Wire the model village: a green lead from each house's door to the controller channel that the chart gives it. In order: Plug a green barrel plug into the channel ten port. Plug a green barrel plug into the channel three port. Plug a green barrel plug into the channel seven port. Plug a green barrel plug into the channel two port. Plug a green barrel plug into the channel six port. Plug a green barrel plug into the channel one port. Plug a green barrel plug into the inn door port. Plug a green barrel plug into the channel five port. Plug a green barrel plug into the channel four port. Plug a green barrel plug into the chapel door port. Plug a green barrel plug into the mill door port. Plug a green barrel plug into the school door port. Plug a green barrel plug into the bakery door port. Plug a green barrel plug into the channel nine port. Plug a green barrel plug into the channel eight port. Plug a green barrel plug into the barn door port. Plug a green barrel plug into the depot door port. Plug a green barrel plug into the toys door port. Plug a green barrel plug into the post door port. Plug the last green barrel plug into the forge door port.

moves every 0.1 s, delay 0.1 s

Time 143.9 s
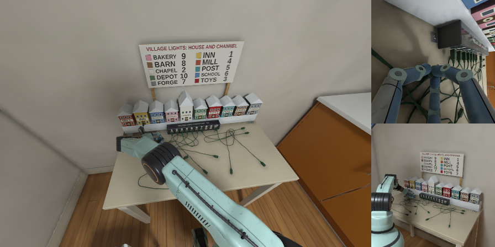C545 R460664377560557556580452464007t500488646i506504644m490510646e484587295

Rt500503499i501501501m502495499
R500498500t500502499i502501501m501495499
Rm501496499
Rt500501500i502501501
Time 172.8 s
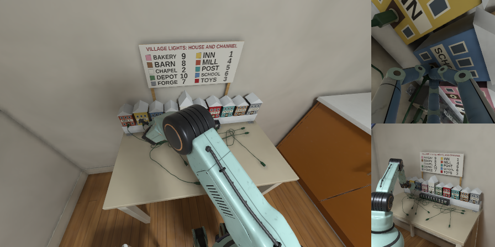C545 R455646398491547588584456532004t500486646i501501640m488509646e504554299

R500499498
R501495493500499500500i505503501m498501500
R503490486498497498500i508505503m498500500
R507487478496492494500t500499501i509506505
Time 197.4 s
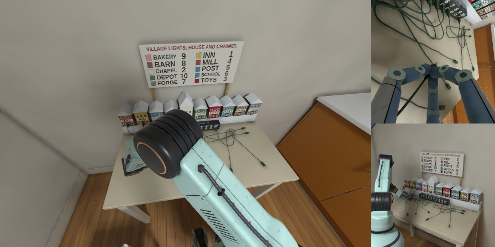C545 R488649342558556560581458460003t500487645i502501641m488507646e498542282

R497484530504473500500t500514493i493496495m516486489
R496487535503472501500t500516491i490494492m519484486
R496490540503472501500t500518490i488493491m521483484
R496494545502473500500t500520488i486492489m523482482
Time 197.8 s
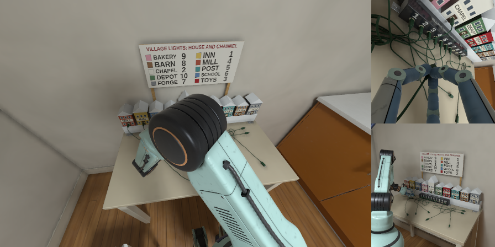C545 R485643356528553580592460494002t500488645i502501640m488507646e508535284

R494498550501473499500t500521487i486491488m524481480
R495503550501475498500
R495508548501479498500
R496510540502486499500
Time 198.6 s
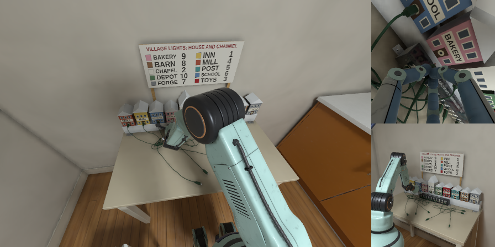C545 R480647389490550586583456535001t500488645i501501640m488507646e516543299

Rt500514492i494495495m516484488
hold
hold
R499500505502500501500
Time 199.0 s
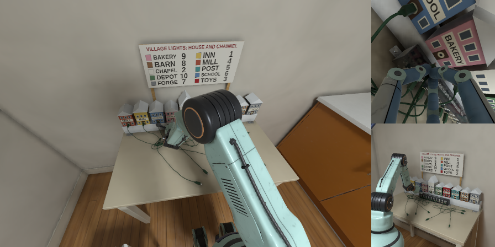C545 R480648391490549587583456534002t500488645i501501640m488507646e516544299

R498499510504500501500
R498500512
R498499511502500500500
R499499509
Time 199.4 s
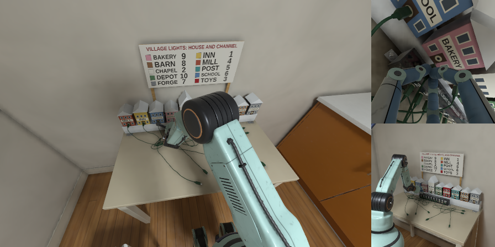C545 R479647395490546588584456533002t500488645i501501640m488507646e516547301

R499500507
R499501507
R499501507
R499500509t500517490i492494494m519482486
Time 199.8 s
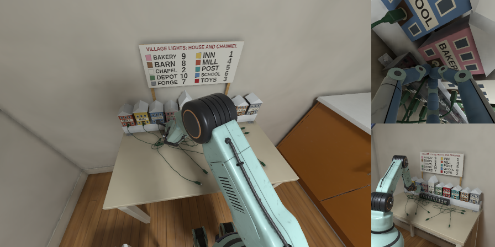C545 R479648398490545589583455532002t500488645i501500640m488506646e515548303

R499500510t500520488i490493492m521481483
R499501510t500522486i488492490m524481480
R499501511i489492491
Rt500520488i487493490m528486480
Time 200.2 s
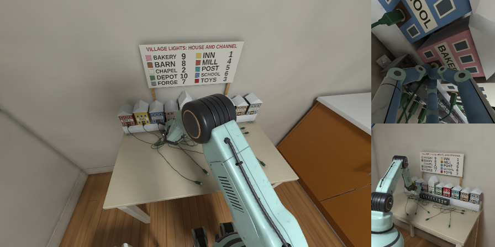C545 R478647400490545589583455533001t500488645i500500639m487505646e515549304

Ri487493490
hold
R500502510
R500502509
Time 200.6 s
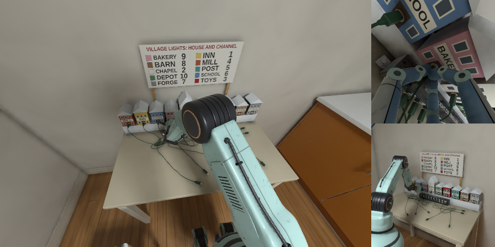C545 R478647400490545588583455533001t500488645i500500638m488506645e515549304

R501502505
R502502502
R502502502
hold
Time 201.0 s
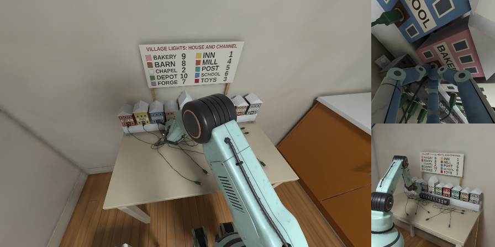C545 R479647399489545589583455533001t500488645i500500639m489507645e516548303

R501501505
R501501507
R501501509
R500502510
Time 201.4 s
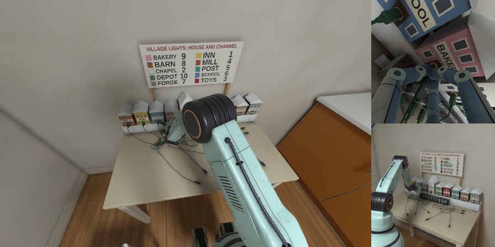C545 R479647400489545589583455533001t500488645i500500639m489507645e516549304

hold
hold
hold
R500502503t500510495i493496495m514491491
R500501500t500501500i499500500m501500500
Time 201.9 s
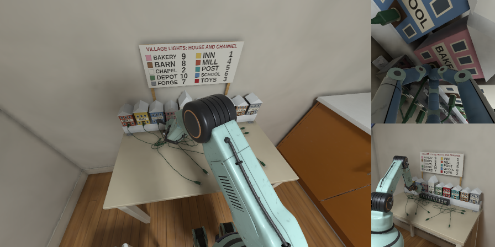C545 R479647401489545589583455533000t500488645i500500639m490508645e516549304

R500500499t500498500i502501500m498501500
R500500499t500496500i504502500m497501500
R500500499m497501499
R500499498
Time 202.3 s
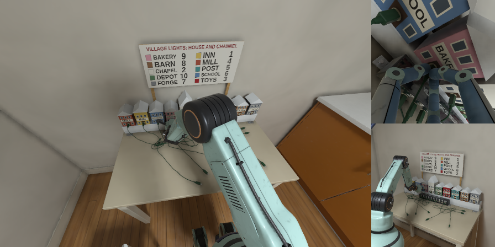C545 R479647400490545589583455532006t500485645i502501639m487509646e516548303

R501495492t500499500i505503502m498501500
R502491486498501501500t500498501i509505505m498500501
R503488480495505507500t500497501i510506506m498500501
R505488476491510514500i509505505m498500501
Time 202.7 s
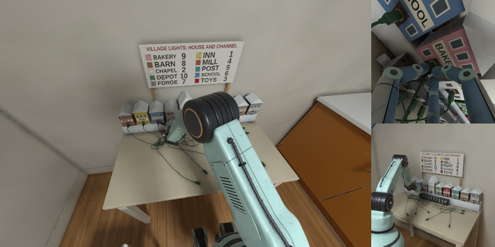C545 R480645395490547588585458532014t500483646i509505642m485510646e517543299

R504491478489515519500t500498501
R503493482488518522500i503502501
R503495485488519523500i502501501m499500500
R503496486489520523500
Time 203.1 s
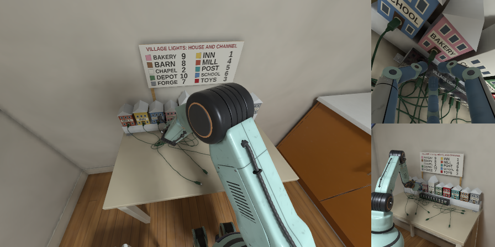C545 R481641386494558581598489515022t500480647i516509646m483510646e519535293

R503496487489520523500
R503497488489520524500
R503498488489520523500
R503497489490521523500
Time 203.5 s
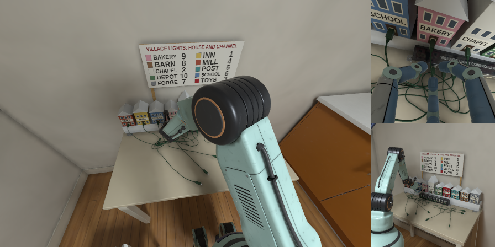C545 R483640380495569572595525483023t500480647i517510647m483510646e522530289

R503498489490521523500
R503498489490521523500
R504499489490521523500
R504499488490521522500
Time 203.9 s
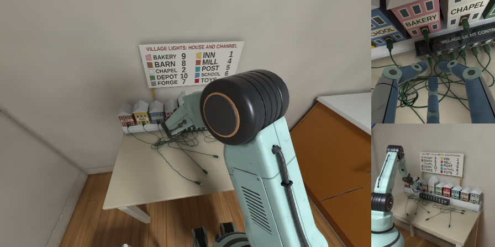C545 R484639375491577564571550450023t500480647i517510647m483510646e526527287

R503499488490521522500
R503499490490522522500
R503500490490522521500
R503500489490522521500
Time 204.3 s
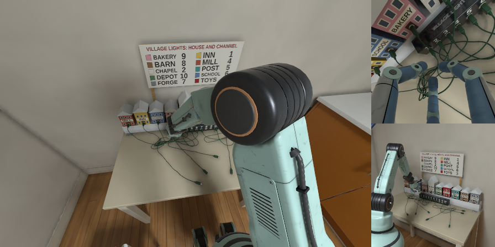C545 R485638370484582556531558424023t500480647i517510647m483510646e529524285

R503500488490522521500
R504501488491523521500
R503501489491523521500
R503501489490523521500
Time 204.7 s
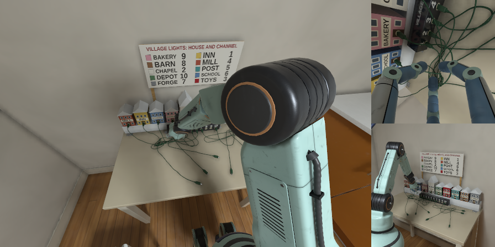C545 R486638365476583551484548414023t500480647i517510647m483510646e533522283

R503501489490523520500
R503502488491523519500
R503502488491524520500
R502502488491524520500
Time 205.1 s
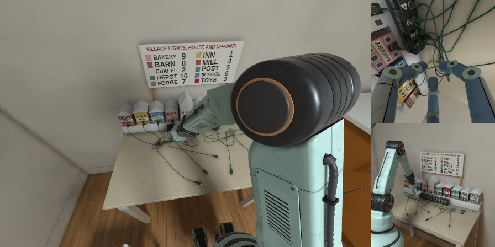C545 R487638361468581549442524422023t500480647i517510647m483510646e535520281

R502502488491524519500
R502502488491525519500
R502501488492525518500
R502501488492525518500
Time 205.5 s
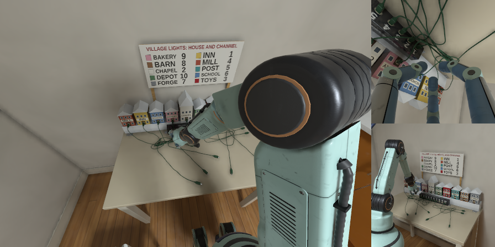C545 R488638356463578551414493449023t500480647i517510647m483510646e537518279

R502502488492525518500
R502502488492525518500
R502501488492526518500
R502501488493526518500
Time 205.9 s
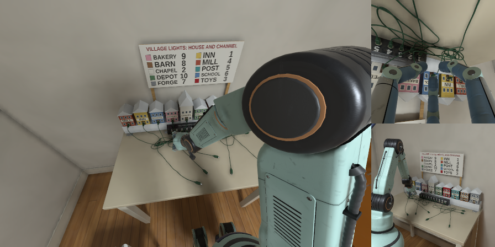C545 R489638351463574556408464487023t500480647i517510647m483510646e537517277

R502502488494526518500
R503502488494526517500
R502502487494527517500
R502503487495528516500
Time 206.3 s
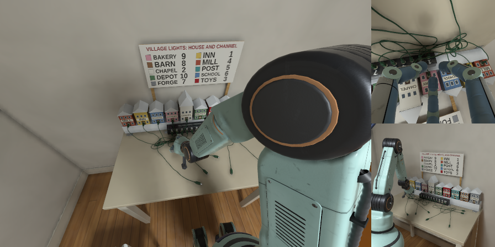C545 R491639346468571563423441526023t500480647i517510647m483510646e535517275

R502503487496528516500
R502503487497527516500
R503503487497528516500
R502503487498529515500
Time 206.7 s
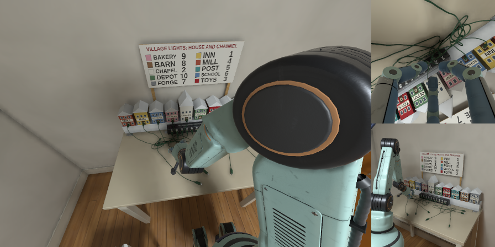C545 R492640340479568571458429556023t500480647i517510647m483510646e530517274

R502503486499529514500
R502504486500529514500
R502504487502530513500
R502504488503530513500
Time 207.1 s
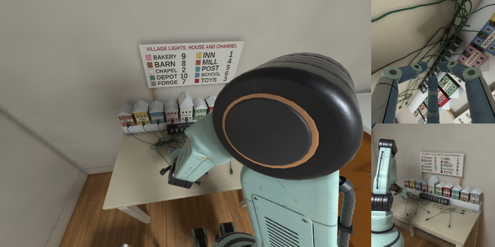C545 R494641334497566575503425566023t500480647i517509647m483510646e522519272

R502505487504529512500
R502505488505530511500
R501505488506531511500
R501505489506531510500
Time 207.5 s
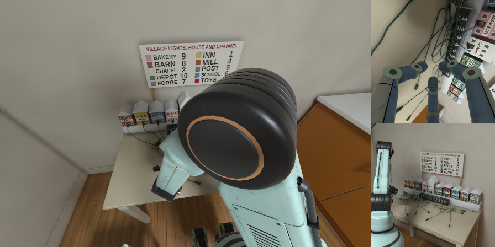C545 R496643329520562576545425549023t500480647i517509647m483510646e512524272

R502505490507530509500
R502505490508530509500
R501505491508531509500
R501505492508531509500
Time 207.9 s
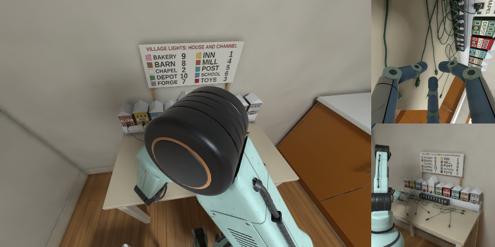C545 R497645324545558568570430514023t500480647i517509647m483510646e504530273

R502505492507530508500
R502505493507531507500
R502505494507531506500
R502505494507531506500
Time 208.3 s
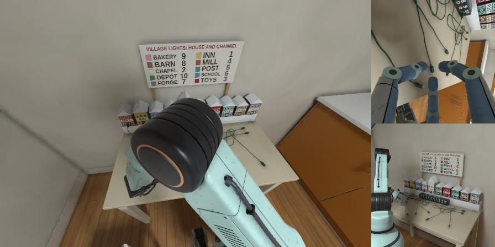C545 R499647320565558548575440471023t500480647i517509647m483510646e499536276

R502505495507531505500
R502506495506532504500
R503506496505532504500
R504506496505532503500
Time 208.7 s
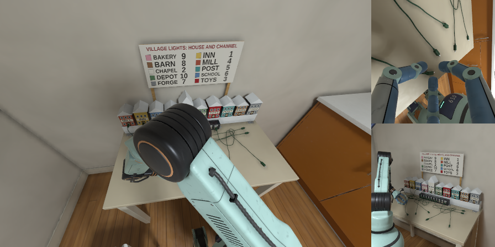C545 R500650316578560519555450433023t500480647i517509647m483510646e498542282

R504508495504532501500
R503508495502528500500
R502505497501517500500
hold
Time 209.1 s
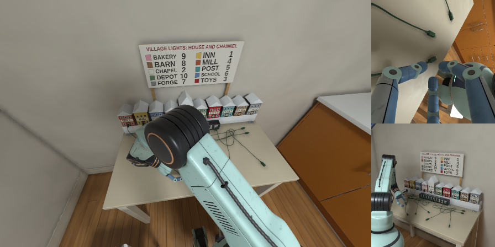C545 R501653313578561488522455413023t500480647i517509647m483510646e499548289

hold
hold
R503507498499508499500
R505513495499516498500
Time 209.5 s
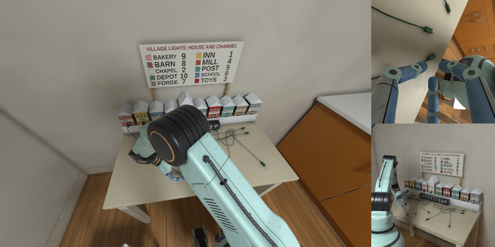C545 R502653313578561486519455413023t500480647i517509647m483510646e499549291

R505515496498512497500
R504514496498505497500
R502509497
hold
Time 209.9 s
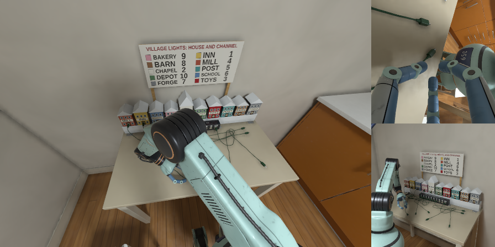C545 R504659310577557473504453412023t500480647i517509647m483510646e498555295

hold
hold
R513502497
R526504495
R527506495
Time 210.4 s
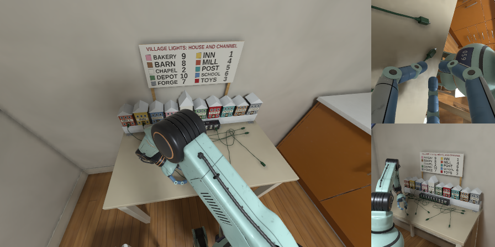C545 R508660309577557473504453412023t500480647i517509647m483510646e500553295

R523509496
R517513496
R512514498499500500500
R507512499
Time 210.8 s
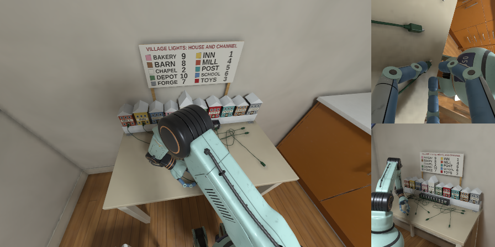C545 R517665308577557472504452412023t500480647i517509647m483510646e502554298

R503509499
R501505499
hold
Rt500497501
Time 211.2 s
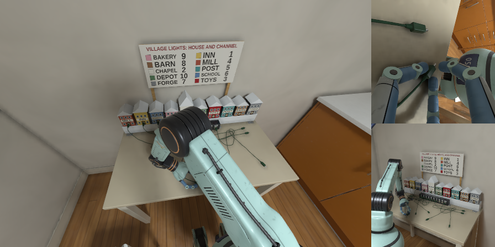C545 R518668307577557472504452412021t500483646i517509647m483510646e502555298

Rt500496501
Rt500502501i496498500m504498500
hold
Rt500503501i495498500m504498500
Rt500501500i496498499m503498499
R500501500t500508496i488493493m512493493
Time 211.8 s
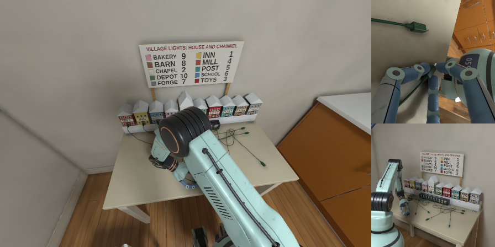C545 R518668307577557472504452412014t500486646i513508647m486508647e502555298

Rt500510494i486492491m515491491
Rt500505498i495497497m506495497
Ri501501501m503494498
Rt500506498i500500501m505492497
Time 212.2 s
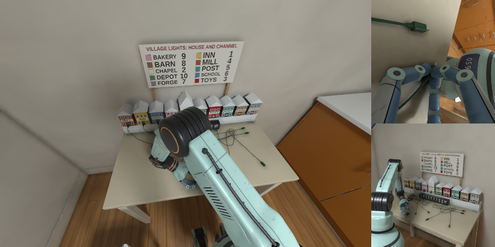C545 R518668307577557472504452412004t500487645i504502641m490509645e502556298

Rt500504498i501500501m503493498
Ri501500501m502494498
Rt500503498i502501501
R500499500t500503499i503502501m501495498
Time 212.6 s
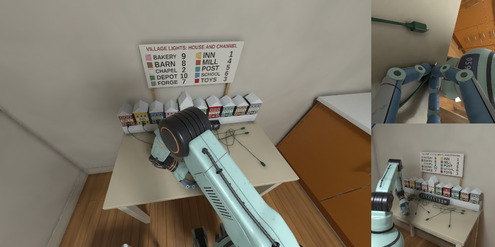C545 R518668307577557472504452412005t500487646i505503643m489508646e502556298

R499494500
R498488500t500503499
R497483501
R497481501
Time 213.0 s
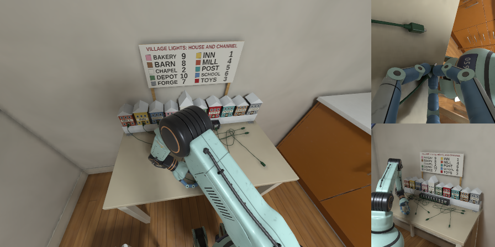C545 R517664307577557472504452412008t500486646i507504644m487507646e503552297

R498487501i499500500m503495498
Rt500504498
Ri499499500
R500500500
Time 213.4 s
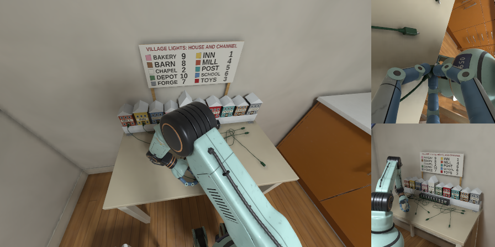C545 R517660308577557472504452412008t500487646i507504644m487507646e504550296

R500499500t500505498i498499499m505495497
R501493501501500501500t500508496i495497497m509493495
R502486504503498501500i495497497m509492495
R504483507505491500500t500508496
